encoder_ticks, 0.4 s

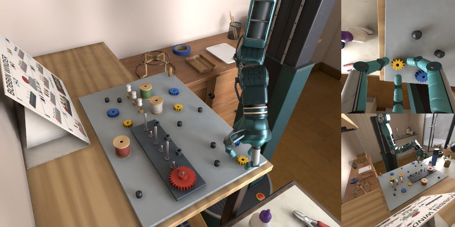R joints -44 3 111 15 -76 159, 326 276 956, 0 0 -100, -40 -92 0, 48, tips 0 -32 153, 28 16 152, -28 16 153. Torso joints 820. Base. Camera 761 565 1537, -39 -64 -66, -86 51 1
1545,2078,3310,2213,1179,3860,48,0,-32,153,28,16,152,-28,16,153,820,0,0,2048

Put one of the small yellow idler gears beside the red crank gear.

1545,2073,3293,2215,1201,3854,48,0,-32,153,28,17,152,-28,16,153,820,0,0,2048
